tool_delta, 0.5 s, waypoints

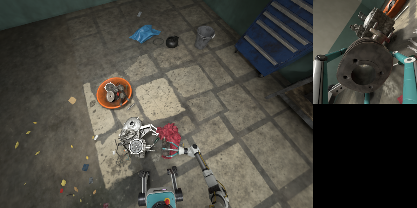R 75 1177 -49, -99 10 11, 10 99 -2, 132, tips 0 -69 201, 55 47 198, -60 47 198. Base. Head -6 69. Camera 1429, 0 94 35, 100 0 0

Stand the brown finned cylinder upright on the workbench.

R512366506495495498485t500520501i458461495m545461496 B500500500
